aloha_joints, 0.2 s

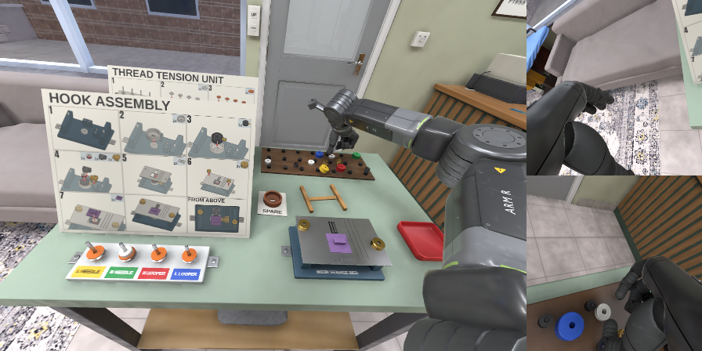R joints 123 64 -120 73 -114 81 -94, 550 -594 33, -1 1 -100, 25 -97 -1, 16, tips 17 25 107, 17 68 108, 6 43 74, -10 40 66, -21 39 60. L joints 132 68 -67 100 92 -109 32, 419 368 312, 0 0 -100, -100 0 0, 96, tips 15 12 123, 21 -106 124, 4 -106 125, -13 -107 122, -28 -104 102. Torso joints 185. Base. Head -29 32. Camera 153 -44 416, 65 -41 -64, -48 -88 8
[2.301, 1.185, -1.174, 1.749, 1.600, -1.899, 0.563, 1.00, 0.015, 0.012, 0.123, 0.021, -0.106, 0.124, 0.004, -0.106, 0.125, -0.013, -0.107, 0.122, -0.028, -0.104, 0.102, 2.146, 1.113, -2.092, 1.271, -1.992, 1.416, -1.642, 0.17, 0.017, 0.025, 0.107, 0.017, 0.068, 0.108, 0.006, 0.043, 0.074, -0.010, 0.040, 0.066, -0.021, 0.039, 0.060, 0.185, 0.000, 0.000, 0.000, -0.505, 0.560]

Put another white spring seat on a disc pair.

[2.301, 1.185, -1.173, 1.749, 1.601, -1.899, 0.564, 1.00, 0.015, 0.012, 0.123, 0.021, -0.106, 0.124, 0.004, -0.106, 0.125, -0.013, -0.107, 0.122, -0.028, -0.104, 0.102, 2.131, 1.102, -2.096, 1.259, -2.002, 1.415, -1.613, 0.17, 0.017, 0.026, 0.107, 0.017, 0.068, 0.108, 0.006, 0.043, 0.074, -0.010, 0.040, 0.066, -0.021, 0.039, 0.059, 0.185, 0.000, 0.000, 0.000, -0.504, 0.560]
